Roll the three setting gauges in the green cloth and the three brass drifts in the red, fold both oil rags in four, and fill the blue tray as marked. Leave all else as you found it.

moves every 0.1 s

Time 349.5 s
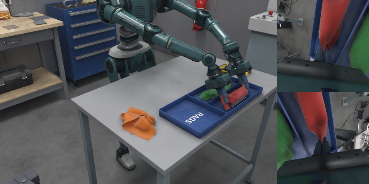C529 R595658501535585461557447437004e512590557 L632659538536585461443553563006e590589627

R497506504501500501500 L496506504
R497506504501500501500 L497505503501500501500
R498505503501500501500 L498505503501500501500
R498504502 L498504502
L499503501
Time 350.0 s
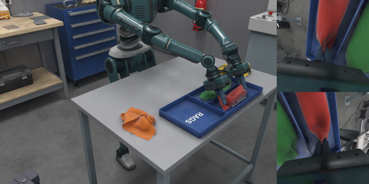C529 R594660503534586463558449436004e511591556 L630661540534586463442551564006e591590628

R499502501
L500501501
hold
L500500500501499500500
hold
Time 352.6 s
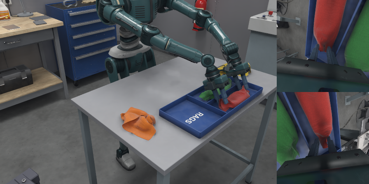C529 R593659503534586463558450436027e509591554 L630661540533587463441550564027e592589629

R494489504 L497488506
R492486504501500501500 L496486507
R491485505 L496485508
R491485506501499501500 L496485511501500501500
R489484507502499502500 L495484512502500502500
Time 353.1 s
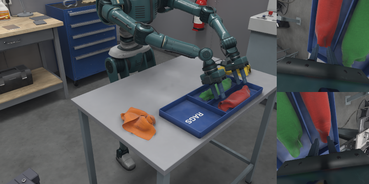C529 R589652506533587464559451436027e501587544 L628654544533587464441549564027e599585635

R487483508503500503500 L493483513503500503500
R485481509504500503500 L492482515504500504500
R484481510504500503500 L492481517504500504500
R484480510504500503500 L492481518504500503500
R485483509503500503500 L493483516503500503500
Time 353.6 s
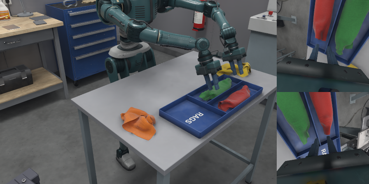C529 R582643510529591469561457433027e493581537 L624644552528591469439542567027e605578643

R488486508502500503500 L494486513503500502500
R491490506502500502500 L495490509502500502500
R494493504 L497494506
L498497503
L499498501
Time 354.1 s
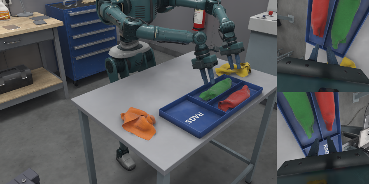C529 R577638513527592471562461432027e489578535 L622639557526592471438539568027e607575646

hold
R500500500
hold
L501500502501499501500
L502500503501497501500
L503498507500494503500
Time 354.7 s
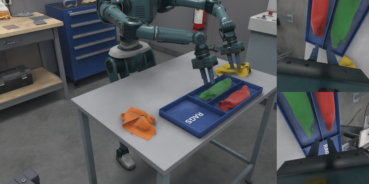C529 R577638513527592471562461432027e489578535 L622639557526593473436537567027e607575646

L505497511500491504500
L507495515500489505500
L508495516501487506503
L509496517501485507500
L509497517501485507500
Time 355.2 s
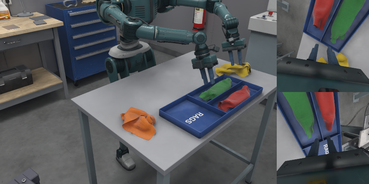C529 R577638513527592471562461432027e489578535 L625637565522595478420530552030e609574651

L509497517501485507500
L509497516500485507500
L510498516500485507500
L510499516501485507500
L510499516501485506500
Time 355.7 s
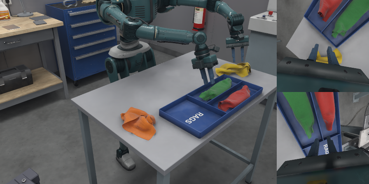C529 R577638513527592471562461432027e489578535 L630636573515598484406519528030e611574656

L510500515501485505500
L510501515502485505500
L511501515502485505500
L511501514502485504500
L511502514502484504500
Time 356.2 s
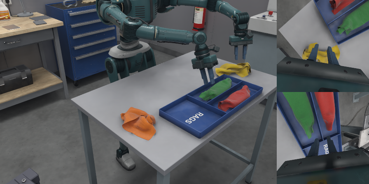C529 R577638513527592471562461432027e489578535 L635636581510599490401511502030e612574659

L512502514503484504500
L512503514503484504500
L511503513502485504500
L511504514502485504500
L511504513502485504500
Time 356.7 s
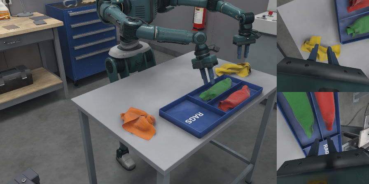C529 R577638513527592471562461432027e489578535 L641637589505600496403504474030e613575661

L510504512502486504500
L509504509502488503500
L507503508501491502500
L505502505501494502500
L503502504501496501500
